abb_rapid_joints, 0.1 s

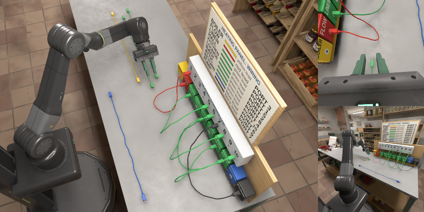R joints -34 51 60 -32 89 126, 630 175 122, 5 -60 -80, -100 -9 0, 26. Torso joints 409. Base. Camera 377 -622 1178, 18 49 -85, 94 -35 0
MoveAbsJ [-33.9,51.0,60.4,-32.0,88.6,125.6], vmax, fine, tool0;
g_MoveTo 25.8;
Set_torso [408.6];
Set_base [0.0,0.0,0.0];

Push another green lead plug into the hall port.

MoveAbsJ [-34.3,55.6,57.9,-30.5,90.1,130.9], vmax, fine, tool0;
